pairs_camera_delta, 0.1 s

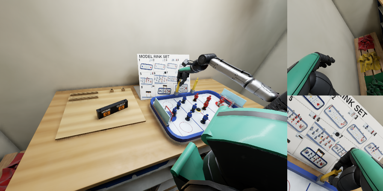R 233 -79 702, -12 80 59, -29 -60 74, 1, tips 15 34 124, 16 57 126, 6 45 63, -10 43 56, -22 42 50. L -522 266 -115, -10 82 56, 71 45 -54, 96, tips 15 12 123, 21 -106 124, 4 -106 125, -13 -107 122, -28 -104 102. Base. Head -46 29. Camera 439, 10 -82 -56

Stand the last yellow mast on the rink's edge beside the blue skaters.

R: position x=+0 y=-1 z=+0 grip=+1 thumb thumb_x=+0 thumb_y=-2 thumb_z=+0 index index_x=+0 index_y=+1 index_z=+0 middle middle_x=+0 middle_y=+0 middle_z=+0 ring ring_x=+0 ring_y=+0 ring_z=+0 little little_x=+1 little_y=-1 little_z=+1 | L: position x=+0 y=+0 z=+0 | base forward=+0 left=+0 turn_left=+0.0 | head pan=+0.2 tilt=+0.0
